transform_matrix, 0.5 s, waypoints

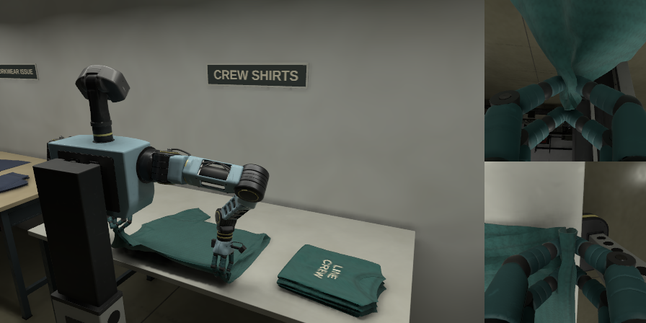R 217 -340 65, -20 1 -98, -98 5 20, 0, tips 18 -3 131, 19 9 132, -19 10 133, -19 -4 130. L 181 131 181, -64 0 -77, 4 -100 -3, 1, tips 19 10 129, 19 -7 128, -19 -5 128, -19 5 127. Base. Camera -794 -880 865, 87 39 -30, 40 -92 -2
right matrix: -0.052 -0.978 -0.203 0.217 -0.999 0.052 0.006 -0.340 0.005 0.203 -0.979 0.065; gripper: 0.000; thumb: 0.018 -0.003 0.131; index: 0.019 0.009 0.132; middle: -0.019 0.010 0.133; ring: -0.019 -0.004 0.130
left matrix: 0.764 0.039 -0.644 0.181 0.052 -0.999 0.000 0.131 -0.643 -0.033 -0.765 0.181; gripper: 0.001; thumb: 0.019 0.010 0.129; index: 0.019 -0.007 0.128; middle: -0.019 -0.005 0.128; ring: -0.019 0.005 0.127
base: 0.000 0.000 0.000

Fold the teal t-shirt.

right matrix: -0.052 -0.978 -0.200 0.214 -0.999 0.052 0.006 -0.340 0.005 0.200 -0.980 0.066; thumb: 0.018 0.024 0.112; index: 0.019 -0.032 0.101; middle: -0.019 -0.032 0.101; ring: -0.019 0.031 0.103
left matrix: 0.765 0.039 -0.642 0.178 0.052 -0.999 0.002 0.132 -0.641 -0.035 -0.766 0.182; gripper: 0.000; thumb: 0.019 -0.010 0.117; index: 0.019 0.023 0.107; middle: -0.019 0.023 0.108; ring: -0.019 -0.022 0.108
base: 0.022 0.000 0.000
